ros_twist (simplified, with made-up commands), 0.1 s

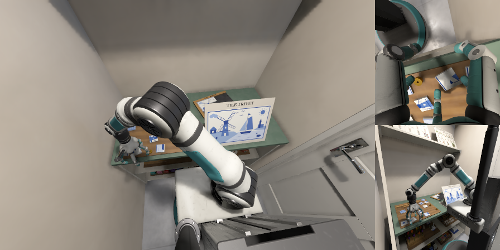R 321 447 51, -20 -6 -98, 93 29 -21, 115, tips 0 -65 147, 62 -20 147, 39 53 147, -38 53 146, -62 -20 147. Base. Head -8 56. Camera 12 180 777, 55 -8 -83, -13 -99 0

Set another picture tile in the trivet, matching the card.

twist: {linear: {x: -0.002, y: 0.001, z: -0.039}, angular: {x: 0.00, y: 0.00, z: 0.00}}
gripper: {position: 0.114}
thumb: {thumb_x: 0.000, thumb_y: 0.000, thumb_z: 0.000}
index: {index_x: 0.000, index_y: 0.000, index_z: 0.000}
middle: {middle_x: 0.000, middle_y: 0.000, middle_z: 0.000}
ring: {ring_x: 0.000, ring_y: 0.000, ring_z: 0.000}
little: {little_x: 0.000, little_y: 0.000, little_z: 0.000}
cmd_vel: {linear: {x: 0.000, y: 0.000}, angular: {z: 0.00}}
head: {pan: 0.00, tilt: 0.00}
